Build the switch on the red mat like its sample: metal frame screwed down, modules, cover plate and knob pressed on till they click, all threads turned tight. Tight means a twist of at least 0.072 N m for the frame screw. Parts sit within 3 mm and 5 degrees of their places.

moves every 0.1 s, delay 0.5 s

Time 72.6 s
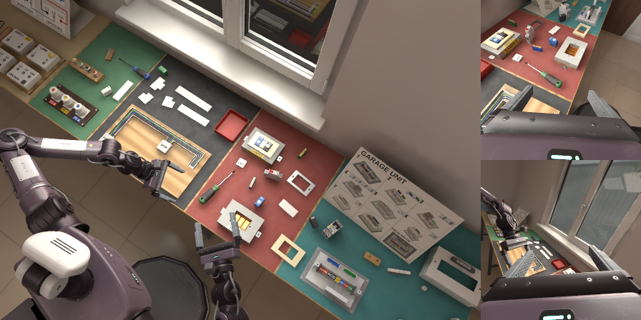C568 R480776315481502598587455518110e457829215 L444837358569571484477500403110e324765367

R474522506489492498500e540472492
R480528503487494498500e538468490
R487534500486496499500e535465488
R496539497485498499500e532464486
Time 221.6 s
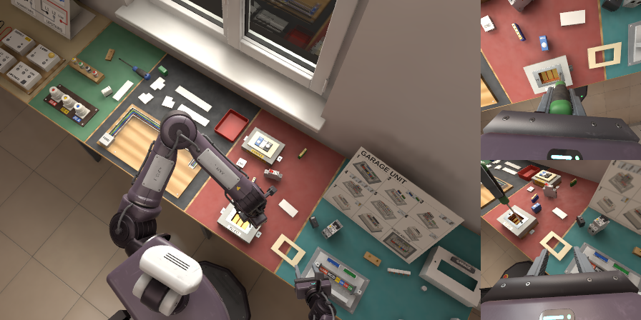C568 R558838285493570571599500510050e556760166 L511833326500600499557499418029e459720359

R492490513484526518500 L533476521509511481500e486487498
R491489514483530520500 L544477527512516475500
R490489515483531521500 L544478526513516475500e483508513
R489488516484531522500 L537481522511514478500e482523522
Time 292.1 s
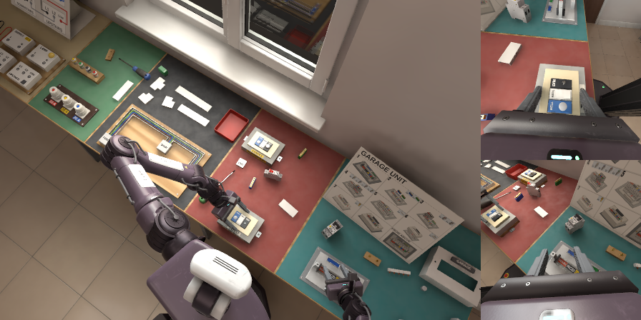C568 R583838284492571570599500512050e583761166 L504865332558572461443500418075e409763361

L500494499
L500494499
hold
R500500498 L498498498
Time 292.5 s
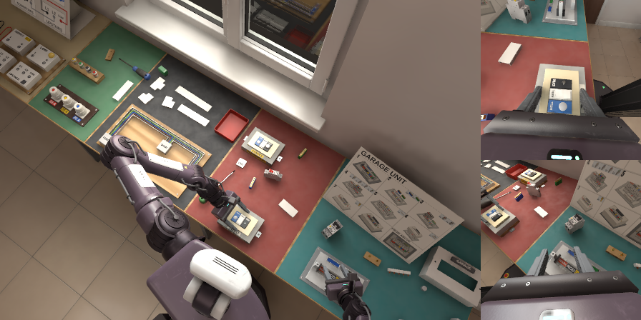C568 R583838284492571570599500512050e583761166 L504865332558571461443500418075e409763361

R508501498500503500500 L499493499
R518503497501508500500 L500485500
R530505494501512499500 L501476501500499500500
R540506491501516499500 L504469502500498500500
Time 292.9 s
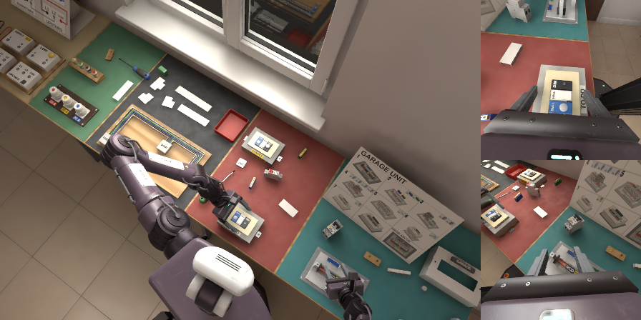C568 R583838284492571570599500512050e582761166 L504864332556573462443501418092e408762361

R549507489501520499500 L514468509499493500500
R554508488501522499500 L525469518499488499500
R557509489501522499500 L531472524499485498500
R558509489501522499500 L532477526500484498500
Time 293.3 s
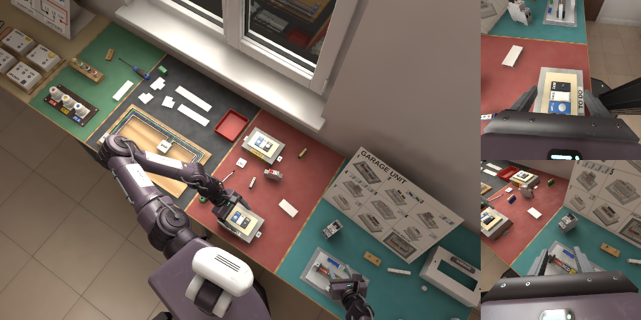C568 R589839284497571571600500504050e582760165 L504859332556573462444500417092e406761360

R557509488502523499500 L528481523500486499500
R556509487502523499500 L522484519500489499500
R555509486501523499500 L516488513500492498500
R555509486501523499500 L510493508500494499500
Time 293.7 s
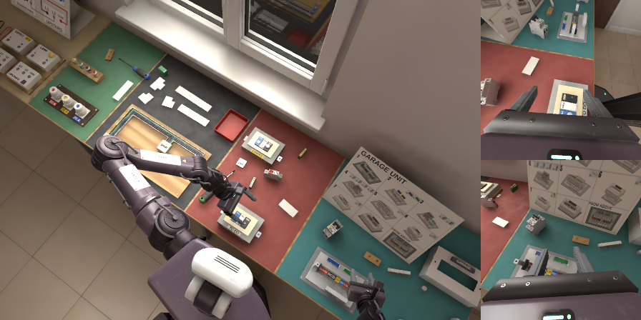C568 R615843278523569568595499469050e582761165 L514844339563572471458500409092e404757358

R554509487501522499500
R553509487501522499500 L501499501
R546508488501519499500e512511522
R537507490501516499500 L499499499
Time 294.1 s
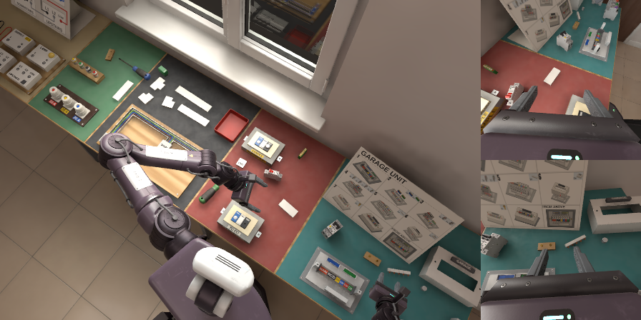C568 R637847274543568560582500442050e584763168 L524838348568571482473500404092e406759360

R525503494500511499500
R513502496500507499500
R507500497500504499500
R503500498
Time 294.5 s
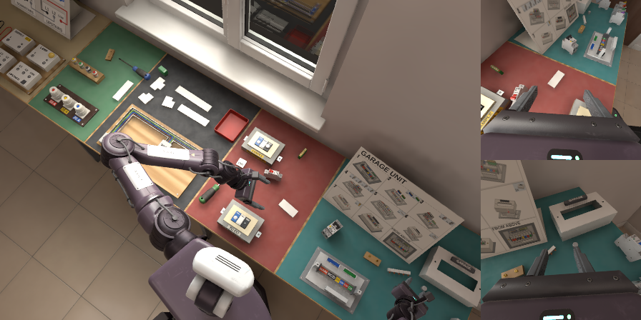C568 R664852267562567541555500417050e589770177 L526837349568571484477500403092e408759361

hold
R500499500
R500499500500501500500
hold
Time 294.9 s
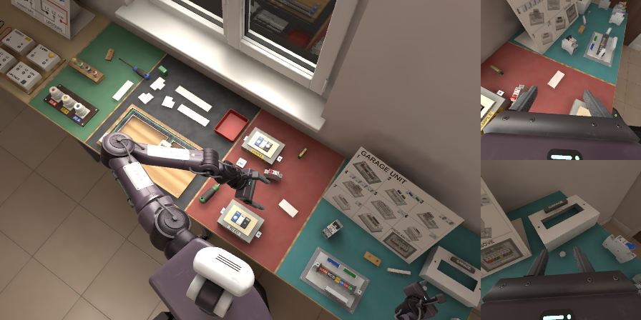C568 R672854265567566534545500411050e591772181 L526836349569571484477500403092e407759361

R499499500500500500500
hold
hold
hold
